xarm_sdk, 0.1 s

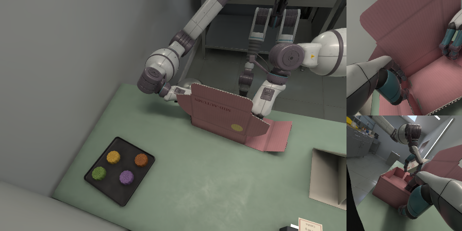R 778 -279 919, 2 37 -93, 11 92 37, 27, tips 22 34 154, 30 82 155, 6 81 155. L 790 -49 961, 0 0 -100, -99 17 0, 26, tips 22 -40 150, 30 -87 154, 6 -86 152. Base. Camera 1261 -118 1654, -49 -29 -82, -32 94 -14
right.set_servo_cartesian([778.4, -279.2, 918.6, 158.2, -1.0, 173.7])
right.set_gripper_position(193)
right.move_thumb(21.5, 34.4, 153.8)
right.move_index(30.1, 82.3, 154.6)
right.move_middle(6.3, 81.3, 154.6)
left.set_servo_cartesian([789.7, -49.0, 961.3, -179.7, 0.2, -99.8])
left.set_gripper_position(188)
left.move_thumb(22.3, -39.6, 150.3)
left.move_index(29.8, -86.5, 153.9)
left.move_middle(6.1, -86.1, 151.6)
base.move(0.0, 0.0, 0.0)

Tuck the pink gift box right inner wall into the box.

right.set_servo_cartesian([779.2, -279.0, 917.6, 158.2, -1.1, 173.8])
right.set_gripper_position(173)
right.move_thumb(21.6, 37.2, 153.0)
right.move_index(30.1, 82.1, 155.3)
right.move_middle(6.3, 80.3, 154.3)
left.set_servo_cartesian([788.7, -49.0, 954.0, -180.4, 0.0, -99.8])
left.set_gripper_position(387)
left.move_thumb(21.3, -20.7, 153.3)
left.move_index(30.3, -93.6, 154.6)
left.move_middle(6.1, -98.1, 156.0)
base.move(-0.2, 0.1, 0.0)
